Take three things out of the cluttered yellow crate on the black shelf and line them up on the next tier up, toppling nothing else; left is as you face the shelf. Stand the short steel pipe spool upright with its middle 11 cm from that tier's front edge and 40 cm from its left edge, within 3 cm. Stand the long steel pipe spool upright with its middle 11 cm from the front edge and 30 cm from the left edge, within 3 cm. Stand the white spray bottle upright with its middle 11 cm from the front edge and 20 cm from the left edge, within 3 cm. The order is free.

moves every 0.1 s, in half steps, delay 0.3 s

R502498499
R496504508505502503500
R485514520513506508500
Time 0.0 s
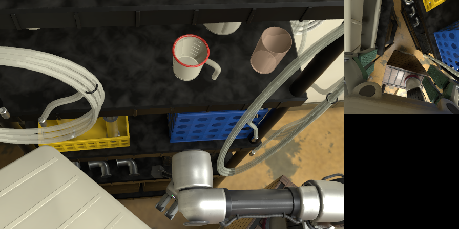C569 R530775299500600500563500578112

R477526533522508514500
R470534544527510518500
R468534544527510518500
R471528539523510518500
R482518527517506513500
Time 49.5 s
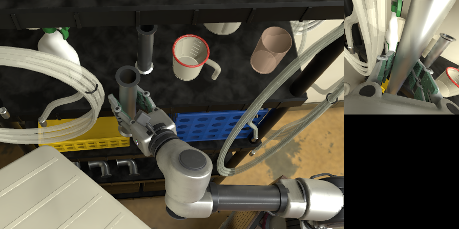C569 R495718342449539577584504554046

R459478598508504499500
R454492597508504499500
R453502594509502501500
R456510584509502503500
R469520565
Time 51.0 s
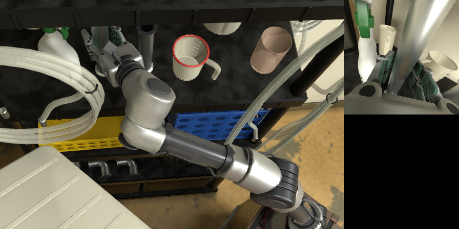C569 R478716379452534581586500551046

hold
hold
hold
hold
hold
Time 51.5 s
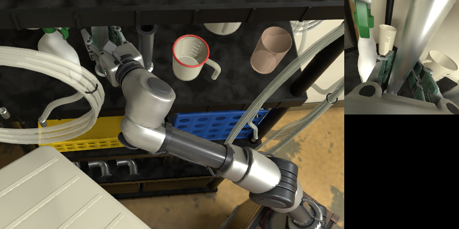C569 R478716379452535581586500551046

hold
hold
R504496499500500500528
hold
hold
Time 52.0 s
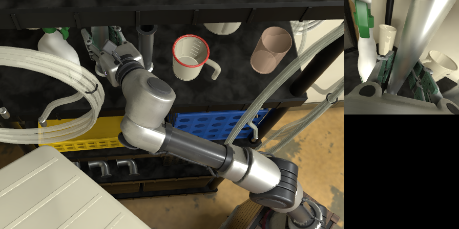C569 R478716379452535581586500551046

hold
hold
R501498497
R503498495
R511496482
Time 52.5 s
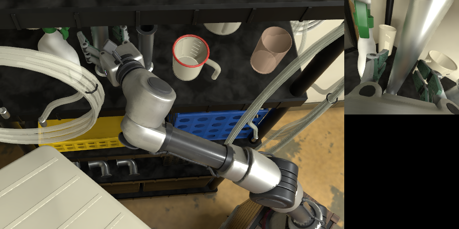C569 R478716379452535581586500551074

R521494468
R526490458
R530488456
R538486449
R552482441
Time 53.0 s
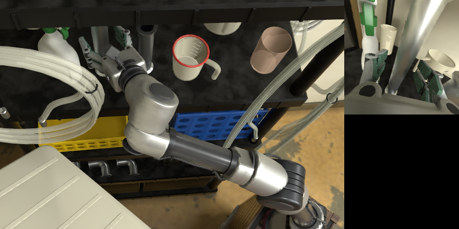C569 R481715374452534581586500551074

R561478429499500498500
R565478423
R555480418
R540482419
R525486429
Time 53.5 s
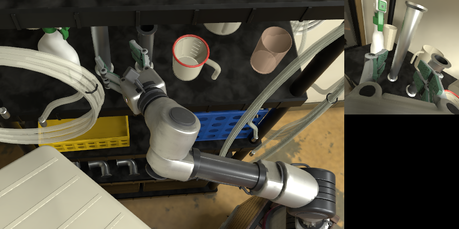C569 R491712360452534581586499551074

R516488446500500500500
R509492470
hold
hold
hold
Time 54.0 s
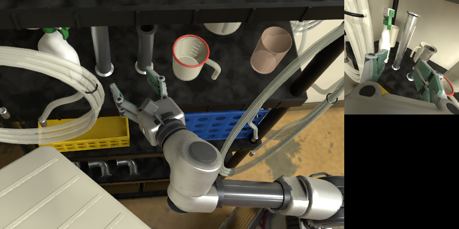C569 R499709343452534581586500551074

hold
hold
hold
hold
hold
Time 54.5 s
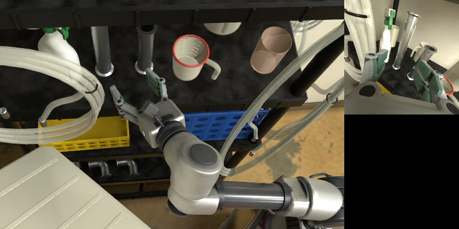C569 R499709343452534581586500551074

hold
hold
hold
hold
hold
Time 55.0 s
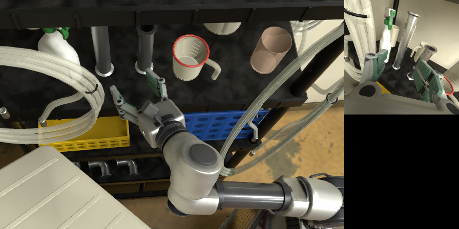C569 R499709343452534581586500551074

hold
hold
hold
hold
hold
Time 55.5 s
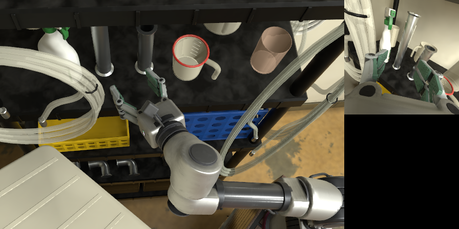C569 R499709343452534581586500551074

done
